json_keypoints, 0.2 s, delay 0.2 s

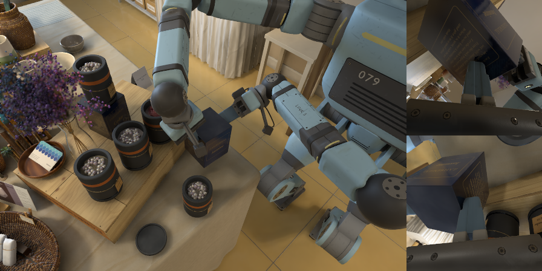R 561 -298 963, -32 2 -95, 95 -6 -32, 0. L 442 -294 951, 89 -27 -37, 46 42 79, 0. Camera 841 47 1515, -43 -46 -78, -75 67 2
{"right": {"points": [599.3, -299.9, 1076.6, 551.4, -297.2, 966.1, 570.3, -298.3, 959.7]}, "left": {"points": [335.0, -261.7, 995.7, 446.2, -289.3, 958.7, 437.1, -297.7, 943.0]}}

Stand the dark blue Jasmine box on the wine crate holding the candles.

{"right": {"points": [580.9, -336.5, 1128.0, 532.0, -325.0, 1018.5, 550.3, -329.3, 1011.7]}, "left": {"points": [337.4, -254.5, 1049.0, 442.7, -300.5, 1013.0, 432.4, -307.3, 997.3]}}
